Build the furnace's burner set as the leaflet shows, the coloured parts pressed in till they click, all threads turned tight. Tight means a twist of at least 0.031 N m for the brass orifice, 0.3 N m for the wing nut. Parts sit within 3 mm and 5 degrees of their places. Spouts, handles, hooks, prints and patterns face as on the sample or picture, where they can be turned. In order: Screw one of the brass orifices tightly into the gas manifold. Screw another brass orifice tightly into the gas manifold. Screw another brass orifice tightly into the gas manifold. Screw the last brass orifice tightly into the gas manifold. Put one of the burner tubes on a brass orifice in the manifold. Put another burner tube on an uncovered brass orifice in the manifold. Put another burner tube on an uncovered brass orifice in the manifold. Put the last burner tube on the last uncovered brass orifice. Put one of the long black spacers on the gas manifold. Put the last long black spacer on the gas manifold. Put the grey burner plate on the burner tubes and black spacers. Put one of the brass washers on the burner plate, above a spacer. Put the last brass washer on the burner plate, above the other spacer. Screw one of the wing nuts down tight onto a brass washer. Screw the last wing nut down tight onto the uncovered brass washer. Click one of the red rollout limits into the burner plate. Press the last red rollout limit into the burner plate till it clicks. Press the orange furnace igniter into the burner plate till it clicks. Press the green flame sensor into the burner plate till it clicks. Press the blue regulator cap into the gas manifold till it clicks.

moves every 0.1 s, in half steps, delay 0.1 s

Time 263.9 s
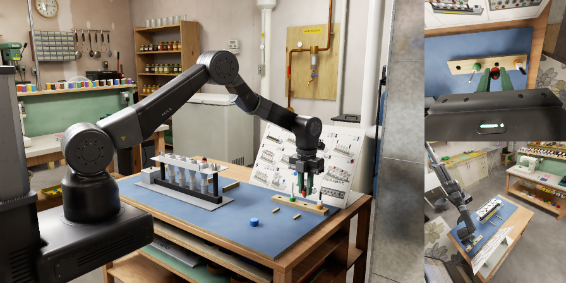C513 R576610540501600500574500433020e500502516

R440412527
R426424534
R418436537
R411450542
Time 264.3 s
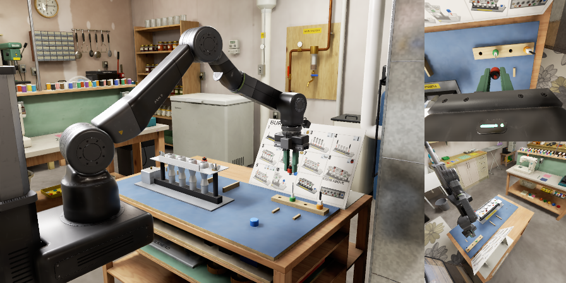C513 R564594545501600500574500433020e491489516

R407458544
R404464544499498502500
R401470544
R400478546
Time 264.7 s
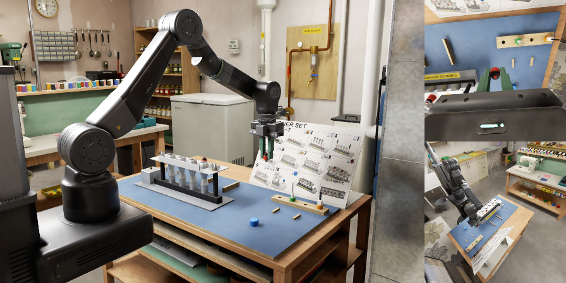C513 R541585556500600500575499434020e473475519

R400482546
R400486546
R400488546
R400492546
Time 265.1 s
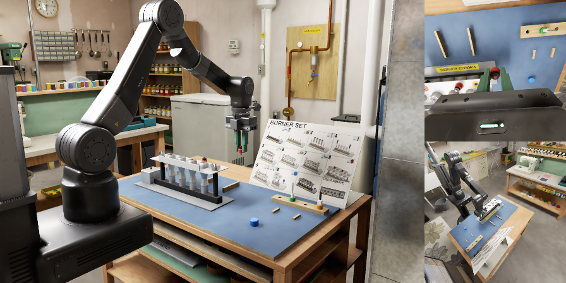C513 R522583566500600500575499434020e463470521

R400496546
R400500546
R401502544
R401504544
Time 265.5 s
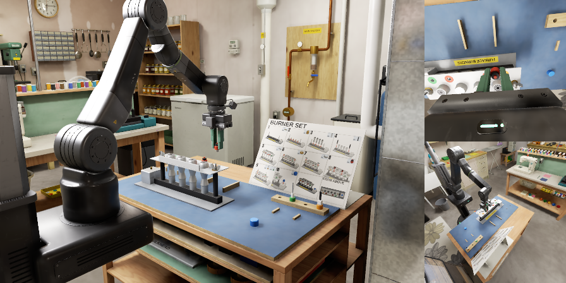C513 R500582576500600500575499434020e451466523

R401508547
R403512546
R405516543502498501500
R420518534
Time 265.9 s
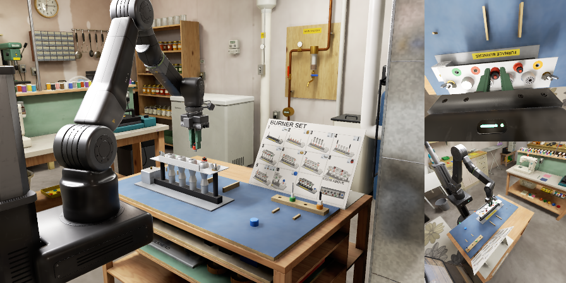C513 R476585587500600500575499434020e438465529

R440520527
R466522515
R486522504
R497512497
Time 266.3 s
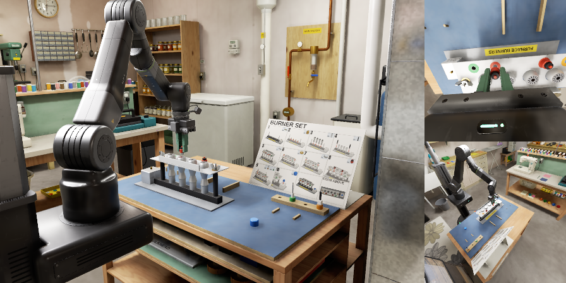C513 R467590592500600500576500434020e435467532

hold
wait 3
R503498497
hold
R503500497
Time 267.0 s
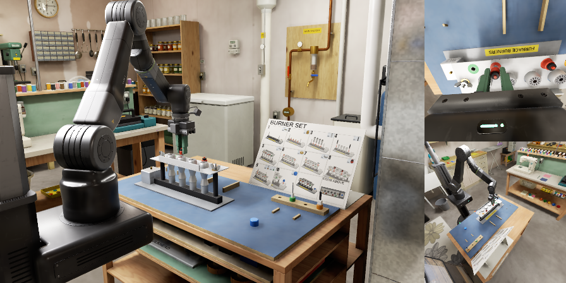C513 R467591592500600500576500434020e435468533

hold
R500498497
hold
R500502497
R500508497
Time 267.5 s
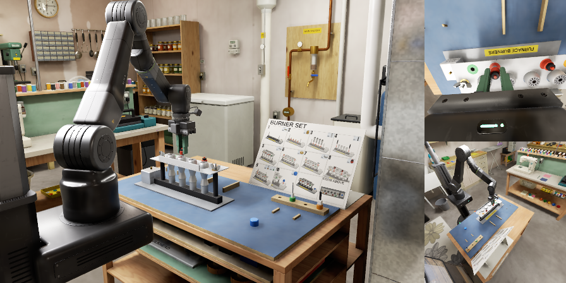C513 R468591591500600500576500434020e435468533

R498512499
R498510499
R500506497
R500502497
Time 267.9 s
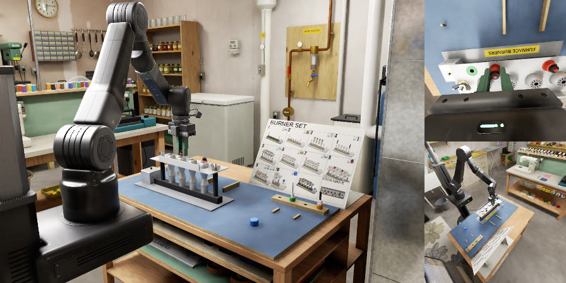C513 R468593592500600500576500434020e435469534

hold
hold
R500504497500500500490
R500510497
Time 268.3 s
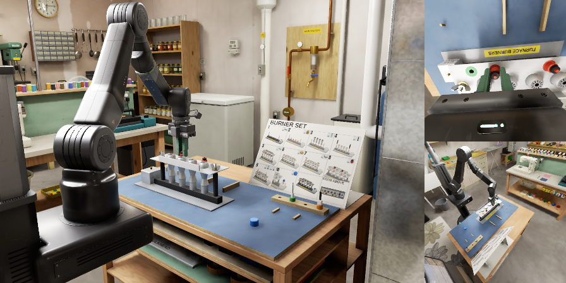C513 R468594591500600500576500434020e435469535

R500516497
R500518497
R500524497
R500528497
